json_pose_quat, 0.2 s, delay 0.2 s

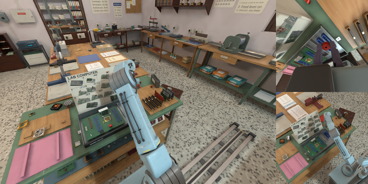R 668 -186 136, 1 -1 -100, -54 -84 1, 19. Base. Camera 13 139 666, 67 -41 -62, -52 -85 0
{"arm": {"position": [0.668, -0.186, 0.136], "rotation": [0.004, 0.959, -0.283, 0.004], "gripper": 0.019}, "base": [0.000, 0.000, 0.000]}

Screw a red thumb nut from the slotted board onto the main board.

{"arm": {"position": [0.617, -0.078, 0.137], "rotation": [0.001, 0.999, 0.053, 0.004], "gripper": 0.000}}
